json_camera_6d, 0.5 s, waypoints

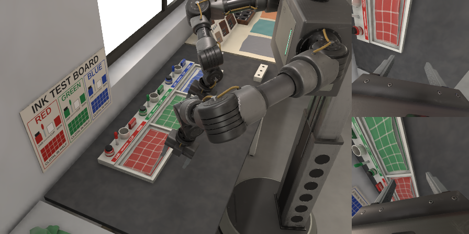R 87 -44 1471, -28 65 71, 87 49 -11, 80. L -4 157 1244, -27 65 71, 87 48 -11, 80. Base. Camera 1075, 0 -76 -65
{"right": {"position": [0.087, -0.044, 1.471], "rotation": [0.412, -0.582, 0.701, 0.868, 0.485, -0.107], "gripper": 0.080}, "left": {"position": [-0.004, 0.157, 1.244], "rotation": [0.416, -0.588, 0.694, 0.868, 0.484, -0.111], "gripper": 0.080}, "base": [0.000, 0.000, 0.000]}

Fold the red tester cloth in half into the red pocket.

{"right": {"position": [0.155, -0.101, 1.502], "rotation": [0.419, -0.587, 0.693, 0.895, 0.395, -0.207], "gripper": 0.099}, "left": {"position": [0.056, 0.165, 1.192], "rotation": [0.416, -0.590, 0.692, 0.897, 0.390, -0.207], "gripper": 0.099}, "base": [0.000, 0.000, 0.000]}
